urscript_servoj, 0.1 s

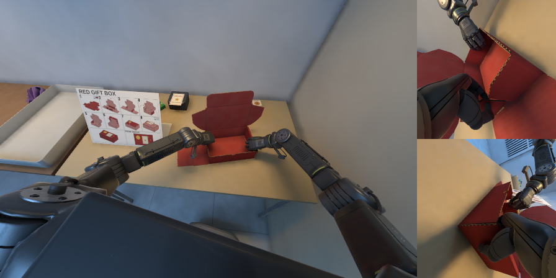R joints 48 21 -64 51 97 -51 -116, 590 -86 815, 46 13 -88, -37 93 -5, 4, tips 13 29 103, 19 45 103, 6 46 103, -10 48 101, -23 46 92. L joints 26 36 -50 90 36 -38 -22, 542 146 825, 34 16 -93, -53 84 -5, 0, tips 13 -30 91, 16 -41 92, 5 -38 52, -9 -36 47, -18 -35 43. Torso joints 813. Base. Head 16 54. Camera 123 20 1474, 56 16 -81, 28 -96 0
servoj([0.8428, 0.3663, -1.1136, 0.8950, 1.6914, -0.8933, -2.0331]) # right
rq_move(244) # right
set_thumb([0.013, 0.029, 0.103]) # right
set_index([0.019, 0.045, 0.103]) # right
set_middle([0.006, 0.046, 0.103]) # right
set_ring([-0.010, 0.048, 0.101]) # right
set_little([-0.023, 0.046, 0.092]) # right
servoj([0.4580, 0.6222, -0.8780, 1.5654, 0.6265, -0.6680, -0.3870]) # left
rq_move(255) # left
set_thumb([0.013, -0.030, 0.091]) # left
set_index([0.016, -0.041, 0.092]) # left
set_middle([0.005, -0.038, 0.052]) # left
set_ring([-0.009, -0.036, 0.047]) # left
set_little([-0.018, -0.035, 0.043]) # left
set_torso([0.813])
set_base([0.000, 0.000, 0.0000])
set_head([0.2828, 0.9456])

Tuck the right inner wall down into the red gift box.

servoj([0.8422, 0.3383, -1.1559, 0.8518, 1.6637, -0.8348, -2.0182]) # right
rq_move(255) # right
set_thumb([0.015, 0.055, 0.090]) # right
set_index([0.017, 0.037, 0.100]) # right
set_middle([0.004, 0.034, 0.098]) # right
set_ring([-0.010, 0.046, 0.100]) # right
set_little([-0.023, 0.043, 0.091]) # right
servoj([0.4639, 0.6166, -0.8816, 1.5523, 0.6340, -0.6658, -0.3930]) # left
set_thumb([0.016, -0.049, 0.080]) # left
set_index([0.021, -0.024, 0.075]) # left
set_middle([0.005, -0.038, 0.053]) # left
set_little([-0.018, -0.034, 0.044]) # left
